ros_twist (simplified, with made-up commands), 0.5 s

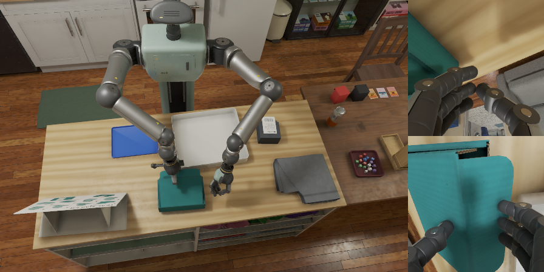R 601 -18 152, 8 11 -99, -99 -5 -9, 55, tips 0 -37 145, 23 35 147, 0 35 146, -23 36 147. L 687 193 129, 38 -18 -91, 54 84 6, 0, tips 0 9 145, 23 -7 147, 0 -7 147, -23 -10 146. Base. Camera 1190 21 1584, -49 7 -87, 7 100 4

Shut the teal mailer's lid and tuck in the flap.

right_twist: {linear: {x: -0.006, y: 0.000, z: -0.009}, angular: {x: 0.01, y: -0.09, z: 0.00}}
right_gripper: {position: 0.054}
right_thumb: {thumb_x: 0.000, thumb_y: 0.000, thumb_z: 0.000}
right_index: {index_x: 0.000, index_y: 0.000, index_z: 0.000}
right_middle: {middle_x: 0.000, middle_y: 0.000, middle_z: 0.000}
right_ring: {ring_x: 0.000, ring_y: 0.000, ring_z: 0.000}
left_twist: {linear: {x: 0.123, y: 0.008, z: -0.049}, angular: {x: 0.32, y: -0.32, z: -1.20}}
left_gripper: {position: 0.001}
left_thumb: {thumb_x: 0.000, thumb_y: -0.008, thumb_z: -0.003}
left_index: {index_x: 0.000, index_y: 0.005, index_z: -0.002}
left_middle: {middle_x: 0.000, middle_y: 0.004, middle_z: -0.002}
left_ring: {ring_x: 0.000, ring_y: 0.005, ring_z: 0.000}
cmd_vel: {linear: {x: 0.000, y: 0.000}, angular: {z: 0.000}}
